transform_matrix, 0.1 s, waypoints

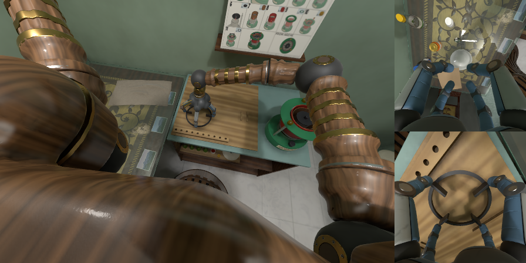R 537 192 826, 1 0 -100, 98 18 1, 170, tips 0 -96 179, 95 1 179, 0 94 179, -95 1 179. L -8 732 1211, 0 1 -100, 93 -37 0, 50, tips 0 35 179, 35 0 178, 0 -34 179, -35 0 179. Base. Camera 93 29 1555, 39 15 -91, 37 -93 0
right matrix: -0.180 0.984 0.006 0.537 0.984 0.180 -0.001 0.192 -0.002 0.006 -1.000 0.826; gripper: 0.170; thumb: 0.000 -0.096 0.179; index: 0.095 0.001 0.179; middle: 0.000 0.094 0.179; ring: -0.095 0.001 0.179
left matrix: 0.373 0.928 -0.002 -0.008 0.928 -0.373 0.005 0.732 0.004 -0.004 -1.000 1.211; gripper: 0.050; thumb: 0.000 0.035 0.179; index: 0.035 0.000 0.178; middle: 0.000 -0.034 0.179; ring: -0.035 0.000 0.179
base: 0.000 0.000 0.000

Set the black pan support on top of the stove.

right matrix: -0.174 0.985 -0.009 0.545 0.985 0.174 -0.002 0.106 -0.001 -0.009 -1.000 0.867; gripper: 0.156; thumb: 0.000 -0.079 0.180; index: 0.069 0.000 0.181; middle: 0.000 0.070 0.181; ring: -0.070 0.000 0.181
left matrix: 0.373 0.928 -0.002 -0.008 0.928 -0.373 0.006 0.731 0.005 -0.004 -1.000 1.211; index: 0.035 0.000 0.179; middle: 0.000 -0.035 0.179; ring: -0.034 0.001 0.179
